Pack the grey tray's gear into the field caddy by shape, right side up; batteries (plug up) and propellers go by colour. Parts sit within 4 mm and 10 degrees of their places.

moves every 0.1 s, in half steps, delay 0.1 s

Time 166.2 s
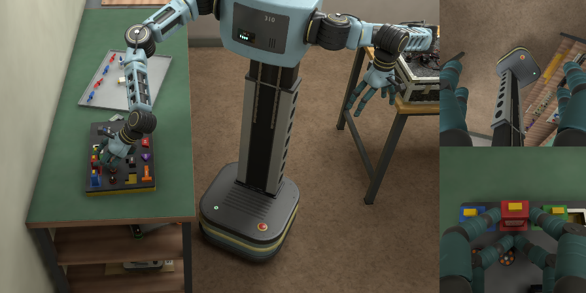C544 R411775518434575494488498599026t518482631i519524632m481507628r481495628e440707593 L620712523500600500410500456112t519566631i519434631m481434631r481566631e666688577

R501514502
R501510502
hold
hold
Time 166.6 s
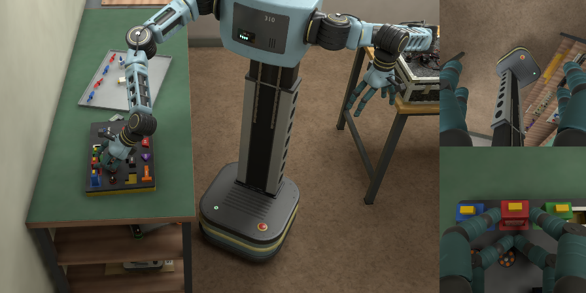C544 R411777518434575494488498599026t518482631i519524632m481507628r481495628e441708593 L620713523500600500410500456112t519566631i519434631m481434631r481566631e666688577

R500500503
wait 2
R500502503t500506498i500488496m500496498r500504498
Rt500499500i500499500m500499500r500499500
Rt500498500i500502500m500502500r500498500
R500496503t500496500i500504500m500504500r500496500
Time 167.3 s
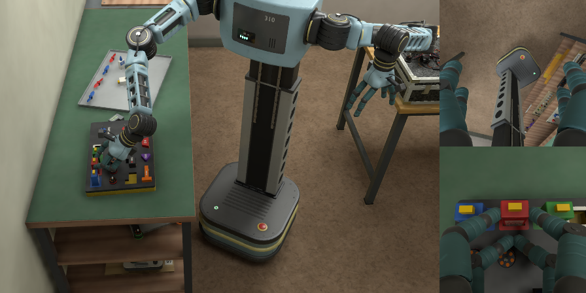C544 R411778518434575494488498599028t518480632i519524632m481507628r481494628e441709593 L620713523500600500410500456112t519566631i519434631m481434631r481566631e666688577

R500478503t500493499i500508499m500513501r500487501
R500458507500500497500t500493499i500506499m500514502r500485502
R500442524501498492500t500496499i500500499m500512502r500487502
R498436553503498483500t500501500i500495500m500508502r500492502
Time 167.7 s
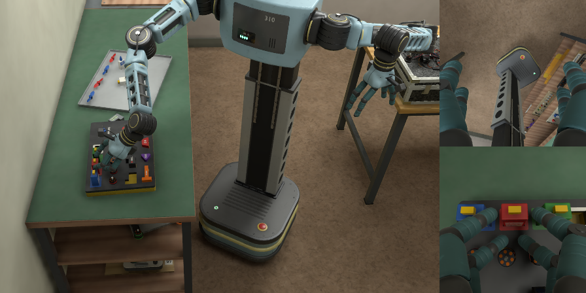C544 R411776518434575494488498599041t518474631i519531631m481517629r481484629e441708593 L620713523500600500410500456112t519566631i519434631m481434631r481566631e666688577

R494450597503496469500r500495501
R493468637505496455500
R491482665505496445500
R491490679508494441500m500501500
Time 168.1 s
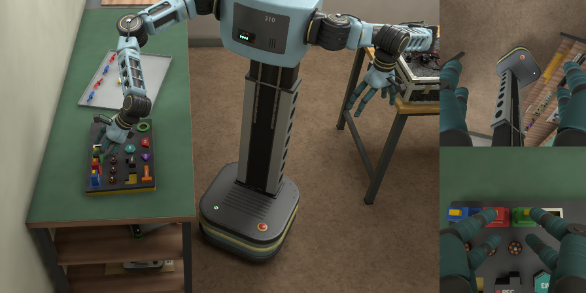C544 R411768529444582494486498599036t518474631i519526631m481524631r481476631e431703606 L620713523500600500410500456112t519566631i519434631m481434631r481566631e666688577

R491494682509494440500
R493496683511494439500
R493498683510494437500r500499500
R493498683511494436500
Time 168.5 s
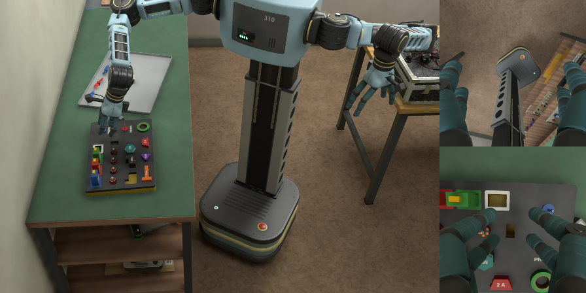C544 R410768552467594496483499598035t518475631i519526631m481525631r481475631e424697632 L620712524500600500410500456112t519566631i519434631m481434631r481566631e666688577

R491498682511494436500
R489496683512494438500
R488496682512494438500
R488498682512494438500
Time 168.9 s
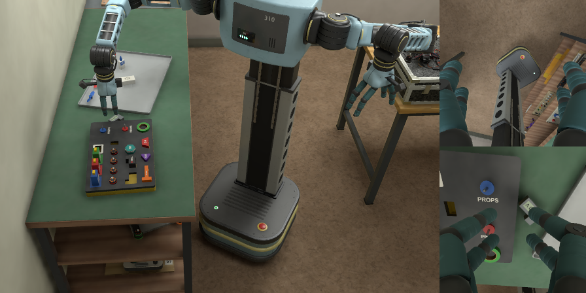C544 R409768579498600501479499598035t518475631i519526631m481525631r481475631e426691652 L620712524500600500410500456112t519566631i519434631m481434631r481566631e666688577

R490498681512494438500e523482557
R491500682512494438500e519490541
R491500682514494439500e511496526
R495502682515494438500e505502511
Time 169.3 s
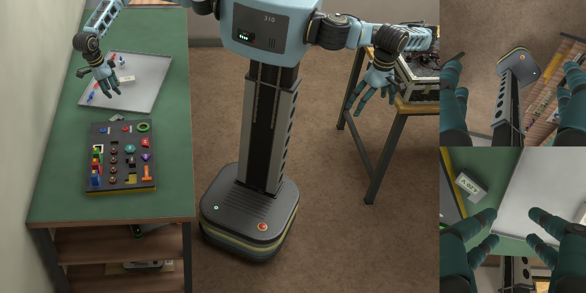C544 R408768609533594509475499597035t518475631i519526631m481525631r481474631e429688663 L620712524500600500410500456112t519566631i519434631m481434631r481566631e666688576

R498512675515494441500e495510493
R503526664515494445500e490522478
R504540634512496455500
R504550600510496469500
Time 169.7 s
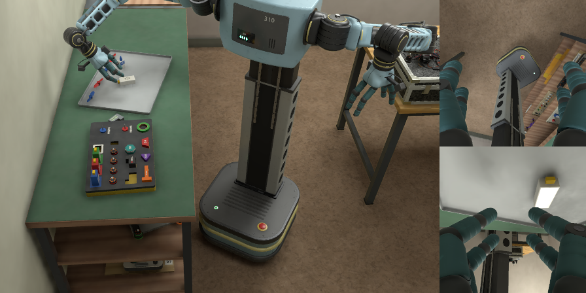C544 R407769636559579517472500596035t518475631i519526631m481525631r481474631e430688664 L620712524500600500410500456112t519566631i519434631m481434631r481566631e666688576

R504550561506498481500
R504542534
R503526515502498496500
hold
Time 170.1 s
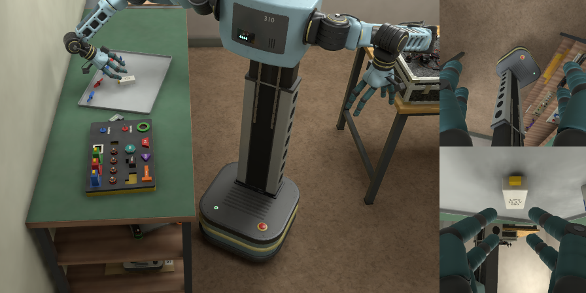C544 R408776648570569521471501596035t518475631i519526631m481525631r481474631e428694658 L620712524500600500410500456112t519566631i519434631m481434631r481566631e666688576

hold
hold
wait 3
R503500500
R503500498
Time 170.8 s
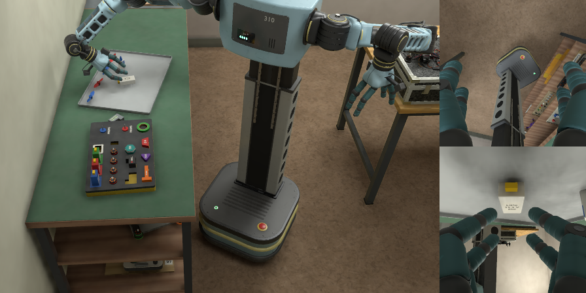C544 R408778649570568522470500595035t518475631i519526631m481525631r481474631e427695657 L620712524500600500410500456112t519566631i519434631m481434631r481566631e666688576

hold
hold
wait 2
R501502502501500502500t500497500i500503500m500503500r500497500
R501506502
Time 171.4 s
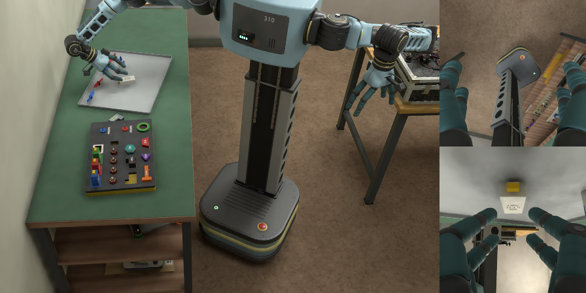C544 R408778648570568522470500595035t518475631i519526631m481525631r481474631e427695657 L620712524500600500410500456112t519566631i519434631m481434631r481566631e666688576

R502516503m500503500
R504526502
R503530500
R503528500
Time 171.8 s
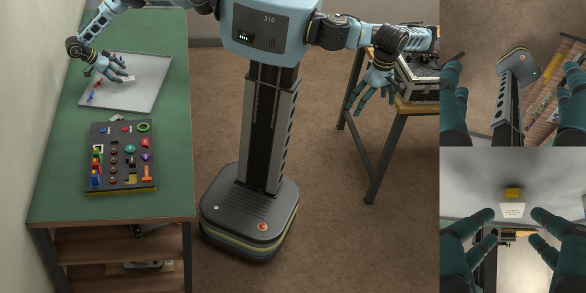C544 R408780648570568522470500595040t518472631i519528631m481528631r481472631e427696657 L620712524500600500410500456112t519566631i519434631m481434631r481566631e666688576

hold
R501510502
hold
hold
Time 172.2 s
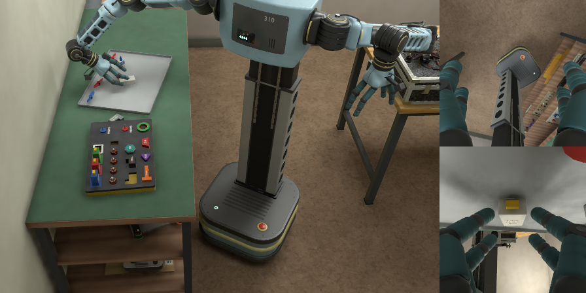C544 R408783648570568522470500595040t518472631i519529631m481528631r481472631e427698655 L620712524500600500410500456112t519566631i519434631m481434631r481566631e666688576

hold
Rt500506500i500493500m500494500r500505500
R500502500t500512500i500487500m500488500r500512500
Rt500512500i500487500m500488500
Rt500506500i500494500m500488500r500512500
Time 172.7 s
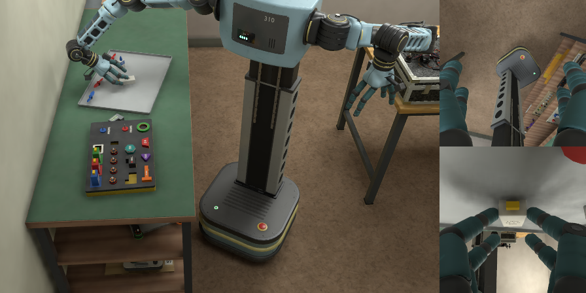C544 R408784648569568522470500595028t518478631i519523632m481521631r481478631e427698655 L620712524500600500410500456112t519566631i519434631m481434631r481566631e666688576

Rt500503499i500494498m500498499r500501499
Rt500507497i500487495m500495497r500505497
Rt500511496i500481493m500491495r500509496
R503498500t500512496i500480493m500489495r500511496
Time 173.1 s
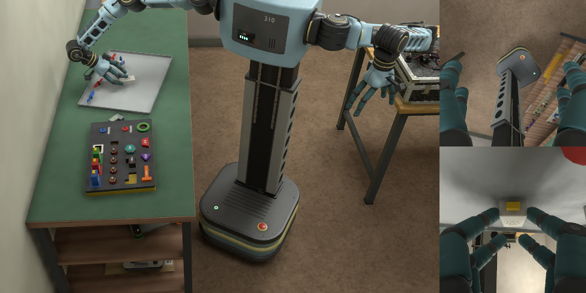C544 R408784648569568522470500595027t518479631i519522632m481514629r481485629e427699654 L620712524500600500410500456112t519566631i519434631m481434631r481566631e666688576

R502484499i500481493m500492497
R501464494500500503500m500497499r500503498
R498436477497500510500
R497416453493502522500
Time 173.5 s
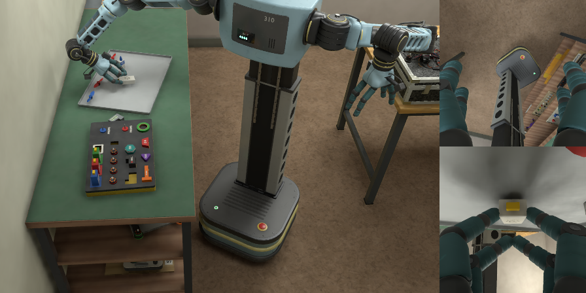C544 R408781648569569522470499595026t518479631i519522632m481507627r481493627e427697655 L620712524500600500410500456112t519566631i519434631m481434631r481566631e666688576

R499408418488504535500
R500410385486506549500
R502422360484508557500
R503436344481508564500
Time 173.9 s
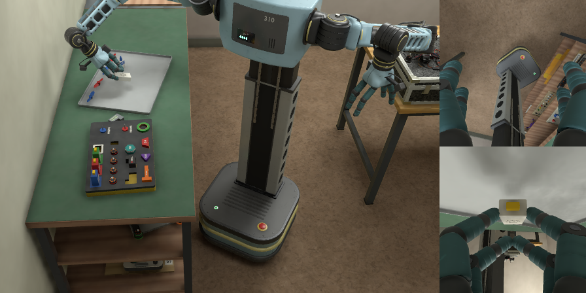C544 R407769636555581517471499596026t518479631i519522632m481507627r481492626e430688664 L620712524500600500410500456112t519566631i519434631m481434631r481566631e666688576

R505454336481508567500
R506470330479508571500
R506482327479508571500
R508490326480508573500
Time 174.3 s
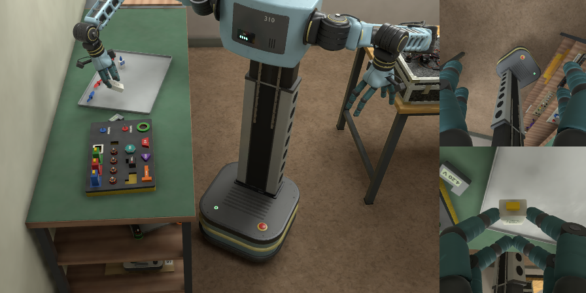C544 R407763611524597508475498597026t518479631i519522632m481507627r481492626e432683668 L620712524500600500410500456112t519566631i519434631m481434631r481566631e666688576

R509494325480508573500
R509498325481508574500
R510500322481508574500
R510502322482508576500e467568372
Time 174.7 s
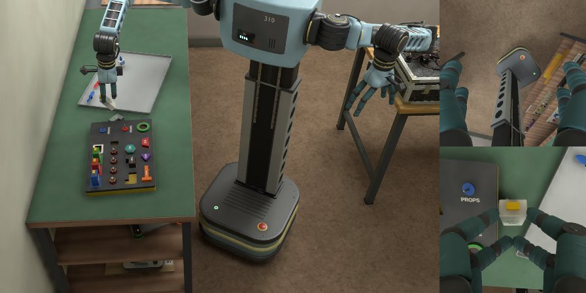C544 R407762585487599499479498598026t518479631i519522632m481507627r481492626e428688661 L620712524500600500410500456112t519566631i519434631m481434631r481566631e666688576

R510504322484508575500e476574351
R509508328486508574500e490572339
R507522346487506568500
R507534371490504558500
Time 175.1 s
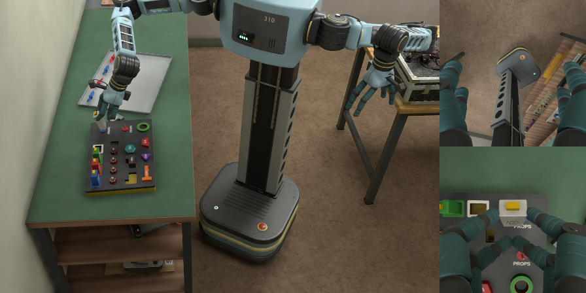C544 R407763559451587493484499599026t518479631i519522632m481507627r481492626e424698640 L620712523500600500410500456112t519566631i519434631m481434631r481566631e666688576

R509544411493502542500
R507546447495502528500
R506538477
R501528492
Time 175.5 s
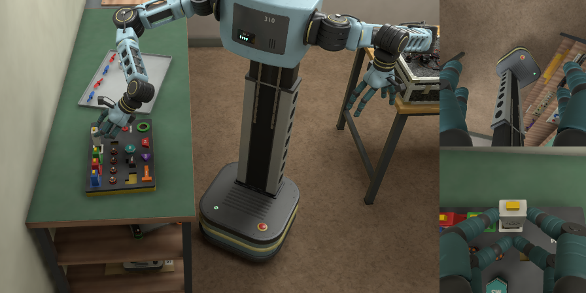C544 R408768545434574491486500599026t518479631i519522632m481507627r481492626e427707623 L620713523500600500410500456112t519566631i519434631m481434631r481566631e666688576

hold
R501510502
R501504502
hold
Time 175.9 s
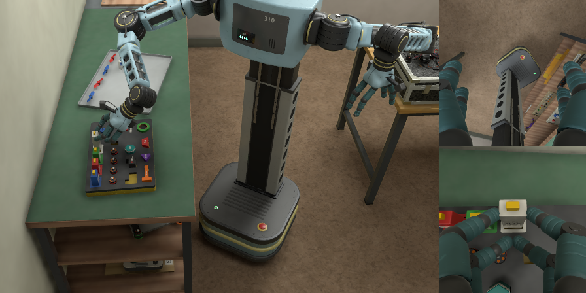C544 R408771544432573491487500599026t518479631i519522632m481507627r481492626e428709620 L620712523500600500410500456112t519566631i519434631m481434631r481566631e666688576

hold
hold
hold
R500498503
hold
R498498504
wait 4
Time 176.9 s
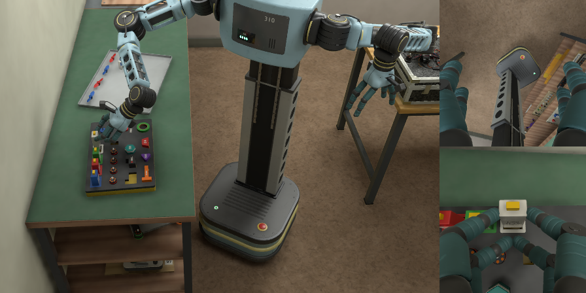C544 R408771544432573491486500599026t518479631i519522632m481507627r481492626e428709621 L620712523500600500410500456112t519566631i519434631m481434631r481566631e666688576

R502502503500500507500
R504506502500500514500
R504510502
R503514500500500510500
R501514502
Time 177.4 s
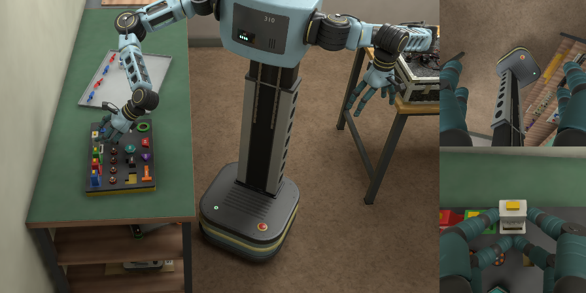C544 R408772544428569491487499599026t518479631i519522632m481507627r481492626e428710620 L620712523500600500410500456112t519566631i519434631m481434631r481566631e666688576

R501514502
R500514503
R500514503
R500516503
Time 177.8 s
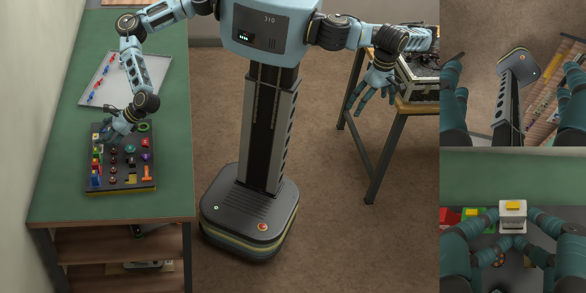C544 R408774544427568491486499599026t518479631i519522632m481507627r481492626e429711619 L620712523500600500410500456112t519566631i519434631m481434631r481566631e666688576

R501516502
R501516502
R501514502
hold
